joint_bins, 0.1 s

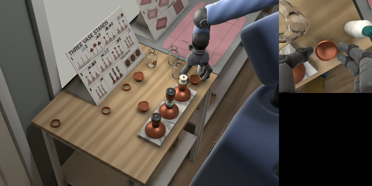R joints 101 60 -125 113 -64 -5 -108, 634 -431 38, -1 0 -100, -38 -92 1, 60, tips 0 -42 176, 15 40 178, -15 41 178. Torso joints 767. Base. Camera -178 660 1399, 50 -45 -74, -66 -75 1

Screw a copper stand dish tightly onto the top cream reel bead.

128 128 128 128 128 128 128 89 128 131 128 128 123 128 128 124 128 128 128 128 128
